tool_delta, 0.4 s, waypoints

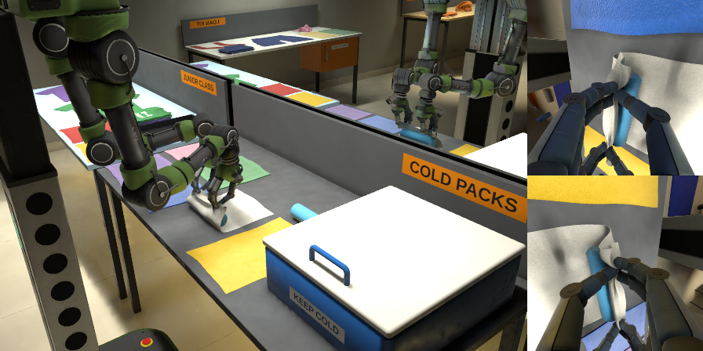R -184 761 1419, -39 88 -26, -73 -47 -50, 0, tips 0 -5 144, 12 6 146, -12 8 146. L -260 762 1535, -38 88 -27, 72 47 50, 0, tips 0 7 146, 12 -5 146, -12 -7 146. Base. Camera 1644, -2 42 91, 100 4 0

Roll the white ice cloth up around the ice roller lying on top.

R499486495496501499500t500523486i500481490m500483492 L498514495504500500500t500474484i500519490m500519490 B500500500
